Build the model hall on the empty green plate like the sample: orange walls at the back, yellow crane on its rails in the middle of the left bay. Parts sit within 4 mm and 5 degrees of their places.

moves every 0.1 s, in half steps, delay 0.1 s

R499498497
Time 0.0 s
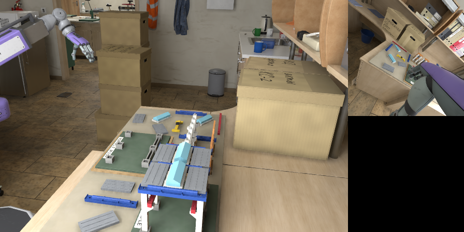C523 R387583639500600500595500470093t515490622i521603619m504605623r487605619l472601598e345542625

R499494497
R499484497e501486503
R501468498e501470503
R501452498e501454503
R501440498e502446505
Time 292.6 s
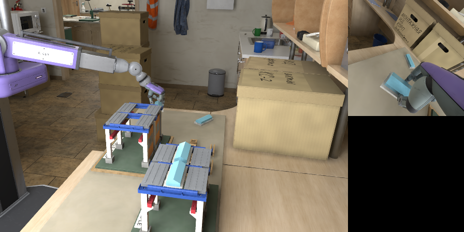C523 R483638628502600500600498505013t515525622i515574623m507532570r492529564l483531556e430585619

R495416412500508500500
R492418409500508500500
R489424406500508500500
R485430404498508499500
R482434401498508499500
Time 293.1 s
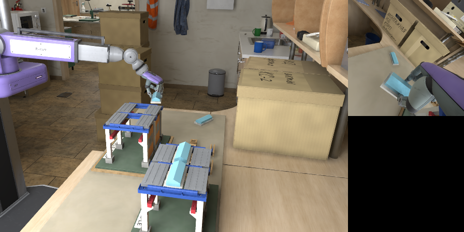C523 R481619607502600501600498499013t515525622i515574623m507532570r492529564l483531556e427569603

R478438400500510500500
R475444396499510502500
R472448395499510502500
R468456394498510499500
R461466389498510499500
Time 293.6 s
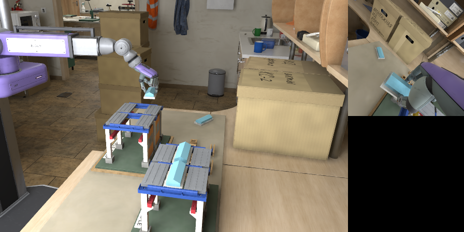C523 R476606583502600500600498491013t515525622i515574623m507532570r492529564l483531556e422557585

R460482393498510499500
R459502401500510500500
R465522423500508500500
R473536447499506502500
R485538471
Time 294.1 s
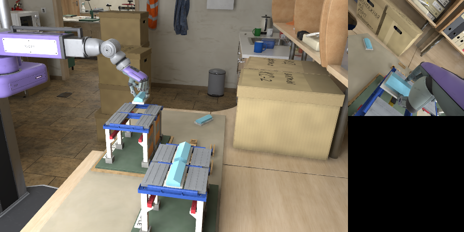C523 R467605560502600500599498484013t515525622i515574623m507532570r492529564l483531556e414555568

R494532489
R497520497
hold
hold
hold
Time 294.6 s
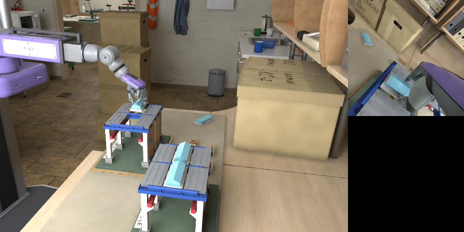C523 R466611558501600500598499483013t515525622i515574623m507532570r492529564l483531556e413561565

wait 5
R498500499501502498500
R498504499
R498508499
R498510499
R500512500
R498512499
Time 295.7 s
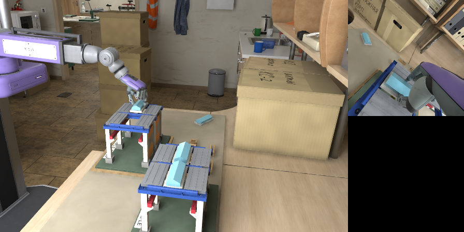C523 R466613558502600500598498482013t515525622i515574623m507532570r492529564l483531556e412562565

R498508499
hold
R498500499
hold
hold
Rt502513496i501488498
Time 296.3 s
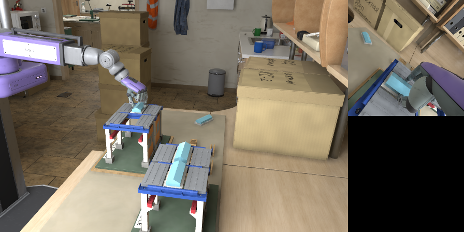C523 R466615558502600500598498482013t515525622i515574623m507532570r492529564l483531556e412564565

Rt501505499i501495500r500500499
Rt500499500i500501500r500500501l500500501
Rr499500500l499500500
Rt500499500i500501500r500500499l500500499
Rt500499500r500500499l501500500
Rt500498500i500502500l501500500
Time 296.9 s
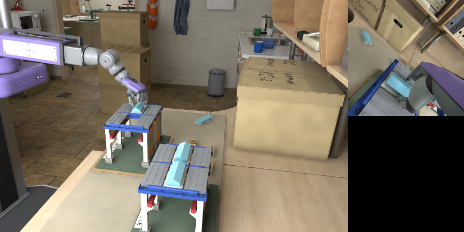C523 R466615558502600500598498482015t515524622i515576623m507533570r492529564l482531556e412564565

Rt500493500i500505500m500500504r500500503l500500503
Rt500492500m500501510l500500504
Rm500501511r500501509l500500509
R498498499t500494500i499500500m500502510r500501506l500501510
R502482501502502501500t500494500m500503508l500501506
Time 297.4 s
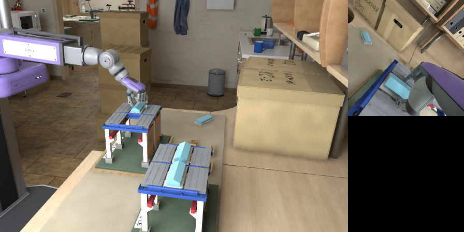C523 R466615558502600500598498482024t515518622i516581623m507533580r492529570l482531562e413564565

R506462502t500493500i499500500m500503505r499501503l500501504
R524446509501506498500t500497500i500501500m500501503r499501503
R544442519501512498500t500500501m499501502l500501502
R568456535500518500500t500502500r500501503l500501502
R584474545500522500500l500501502
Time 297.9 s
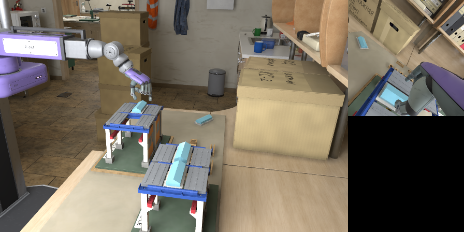C523 R472605561502600501597498476031t515513622i515581623m506536586r491531576l482532568e417557567

R592496556498524499500
R592514563498526499500l500500502
R585530569500526500500
R578542570501524498500
R568552573501524498500
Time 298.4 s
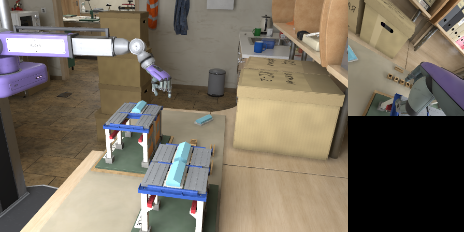C523 R493608575501600500590499457030t515514622i515581623m506536587r491531578l481532570e439557583

R562558573501522498500
R556564573500520500500
R552570571500520500500
R545578568500518500500
R538582568501516498500
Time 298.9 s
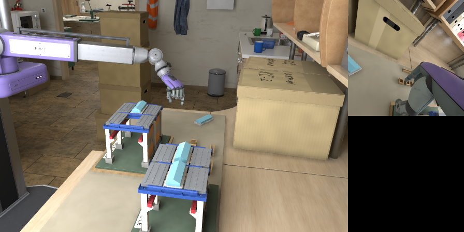C523 R508623592501600499581498442030t515514622i515581623m506536587r491531578l481532570e456569602

R530588561501514498500
R526590555501514498500
R519586541500510500500
R509574527500506500500
R502546511
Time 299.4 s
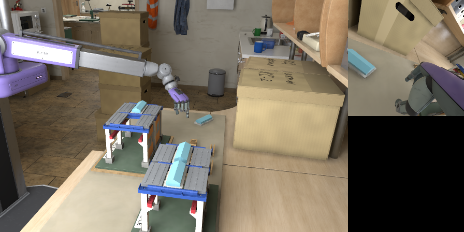C523 R515645606502600499575498433030t515514622i515581623m506536587r491531578l481532570e466588617

R499518502
hold
hold
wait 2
B501502500
B507510500
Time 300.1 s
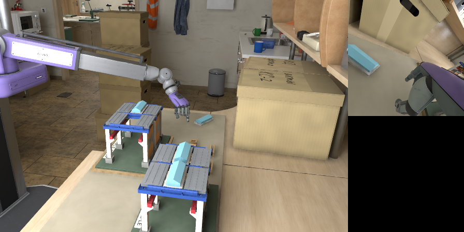C523 R515649606502600499574498433030t515514622i515581623m506536587r491531578l481532570e467594619

B515523500
B524536501
B529545501
B532549501
B532548500
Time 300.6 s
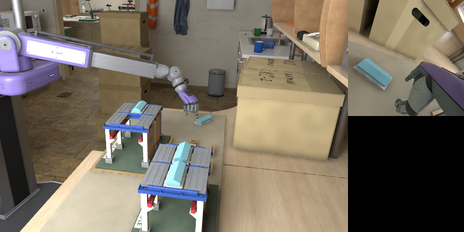C523 R530649619502600499574498433030t515514622i515581623m506536587r491531578l481532570e479594629

B528542500
B521532500
B513520501
hold
hold
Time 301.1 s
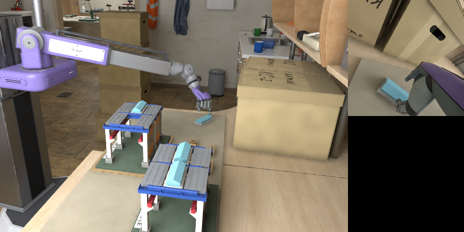C523 R546649633502600499574498433030t515514622i515581623m506536587r491531578l481532570e497593644

hold
hold
hold
hold
hold
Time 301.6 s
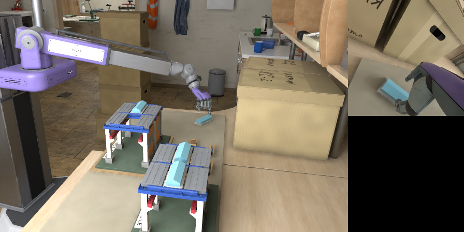C523 R546649633502600499574498433030t515514622i515581623m506536587r491531578l481532570e497594644

R500514496
R500532494
R500544494
R500540496i500502500
R497530497t500503500i500499500
R496522499
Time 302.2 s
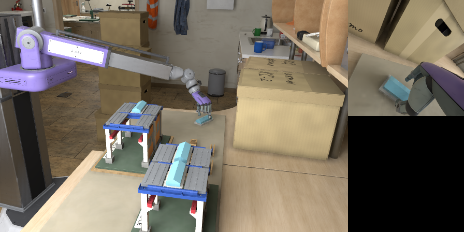C523 R546656632502600499574498433030t515514622i515582623m506536587r491531578l481532570e498600644

hold
R498502499i500498500
Ri500498500
Rt500497500
Ri500498500
hold
